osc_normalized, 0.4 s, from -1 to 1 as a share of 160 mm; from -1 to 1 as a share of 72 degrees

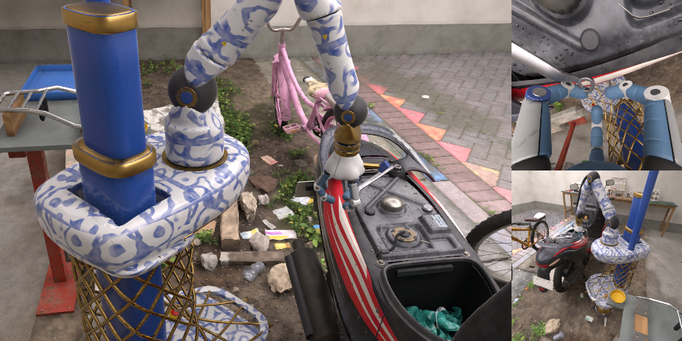R 259 -303 31, 6 1 -100, -100 -1 -6, 29, tips 0 -22 133, 19 11 132, -19 11 133. Base. Camera -697 -799 705, 68 55 -49, 64 -77 3

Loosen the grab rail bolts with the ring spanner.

[-0.009, -0.033, 0.003, 0.002, -0.005, 0.013, 0.60, 0.000, 0.000, 0.000, 0.000, 0.000, 0.000, 0.000, 0.000, 0.000, 0.000, 0.000, 0.000]
